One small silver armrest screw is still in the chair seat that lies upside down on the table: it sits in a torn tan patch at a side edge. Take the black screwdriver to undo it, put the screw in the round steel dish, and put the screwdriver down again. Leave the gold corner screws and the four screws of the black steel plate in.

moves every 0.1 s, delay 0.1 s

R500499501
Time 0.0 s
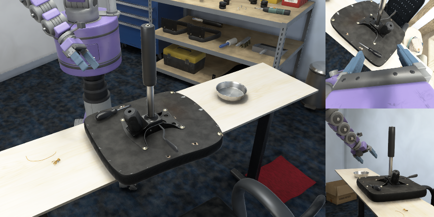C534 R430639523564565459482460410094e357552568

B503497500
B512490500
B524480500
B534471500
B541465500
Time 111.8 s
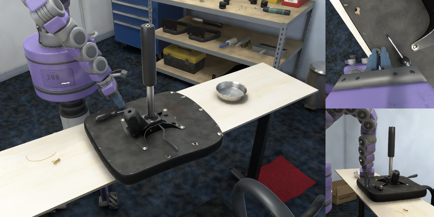C534 R455689532540592507515501401012e400579518

R499485500
R499479500
R499476500
R499484501
R499494502
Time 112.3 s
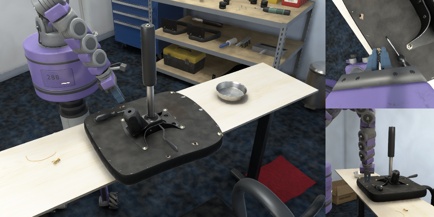C534 R454680532540592506516500401012e403568521

hold
hold
B498504500
B493514500
B486528501
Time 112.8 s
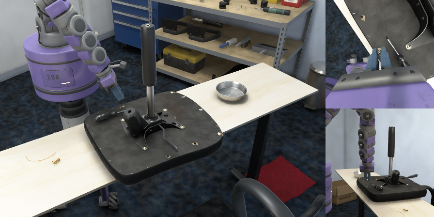C534 R455680533540591507515501401012e405568523

R504500502 B480541501
B476547501
B476546501
R501499501499500500500 B480538501
B487525500
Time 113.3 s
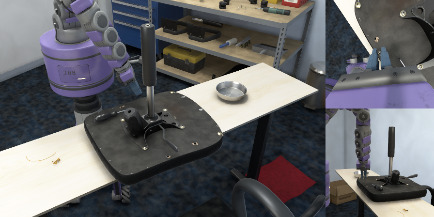C534 R478680546539592507516500401012e428569536

B495509500
hold
hold
hold
hold
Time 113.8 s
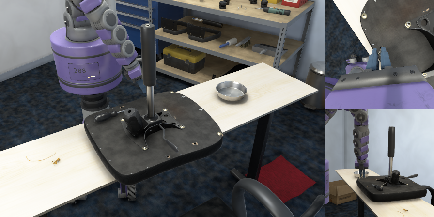C534 R479680548540591506516500401012e426568537

hold
hold
hold
hold
hold
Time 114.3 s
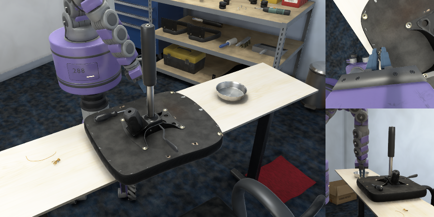C534 R481680548540592506516500401012e429569537

R512493505
R527488509
R542487513
R551489513
R556492516
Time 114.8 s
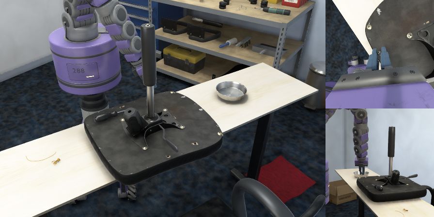C534 R494676552539592506516500401012e449562546

R556493517500501499500
R557494516
R556495516
R557495516
R556496516
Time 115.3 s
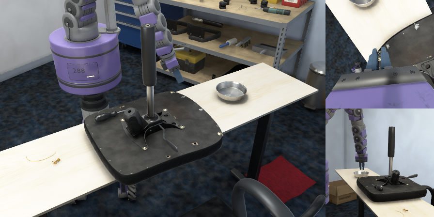C534 R525674560539592506515500401012e481561569

R557497517
R556499517
R555502516
R555505517
R554511516
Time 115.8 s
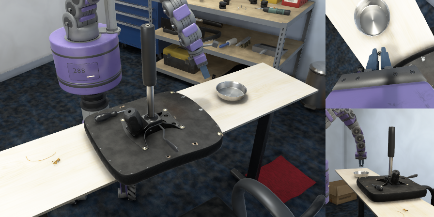C534 R556675570539592506515500401012e498572584

R553514515500501498500
R549523513
R543530510500501498500
R528529504500501498500
R513523500
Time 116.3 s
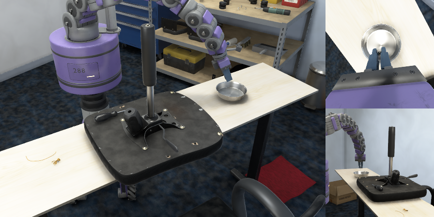C534 R582687578539592506514500401012e511593582

R503511497
R499503498500501499500
hold
hold
R499499501
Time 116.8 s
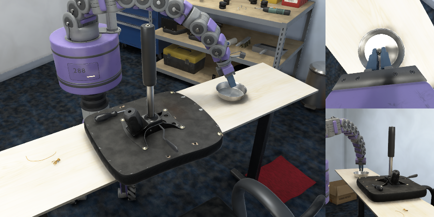C534 R584692577540591506513500401012e511596581

R499501501
R499503501
R499504501
R499504501
R500503500
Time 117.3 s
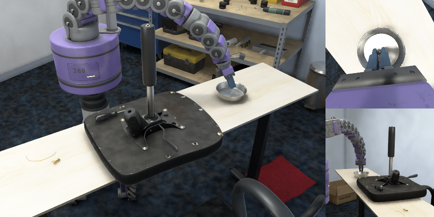C534 R584694577540591506513500401012e512598581

R500503500
R499503501
R499503501
R499503501
R499504500
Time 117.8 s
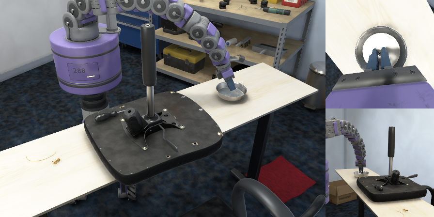C534 R584697577540591506513500401012e512600581

R499504500
R499504501
R499504501
R499504501
R498504501
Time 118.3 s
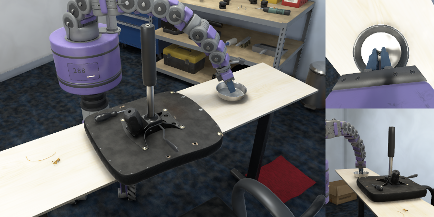C534 R584700577540591505513500401012e513603580

R498504501
R499504501
R499504501
R499498501
hold
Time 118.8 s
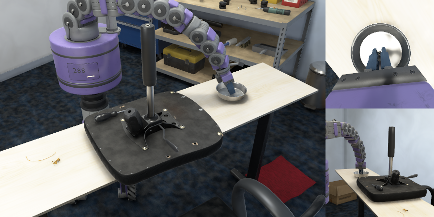C534 R584702577541591505513500401012e513604580

hold
hold
hold
hold
R499498501500500500516
hold
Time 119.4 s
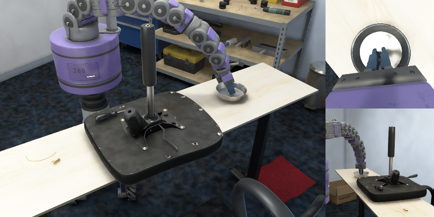C534 R584702577540591506513500401013e513604580

hold
hold
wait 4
R498498501
hold
hold
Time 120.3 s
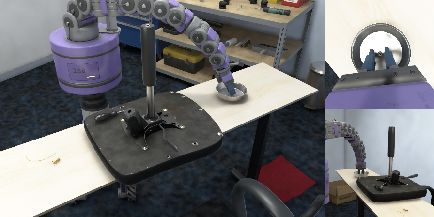C534 R584702577540591506513500401028e513604580

hold
R496491501
R493484500500500500505
R489473499
R485465500500500500514
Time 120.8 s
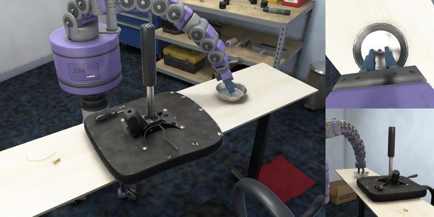C534 R582696577540591505513500401033e511598581

R480458500
R479454499500499500510
R481459499
R485466500500500500505
R489477501
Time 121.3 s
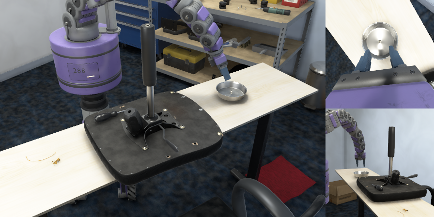C534 R573675576541591505513499401056e503577585

R492485502
R496492502
hold
hold
hold
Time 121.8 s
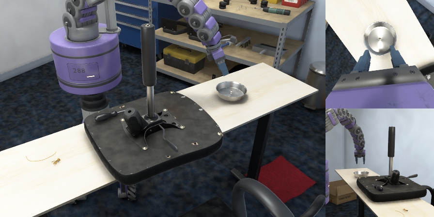C534 R571672576541591505513500401056e502574586

hold
hold
hold
hold
hold
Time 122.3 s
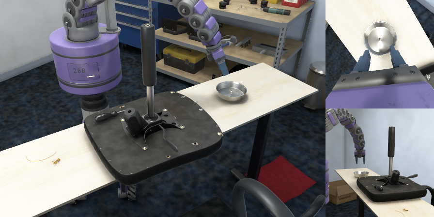C534 R571672576541591505513500401056e502574586

done
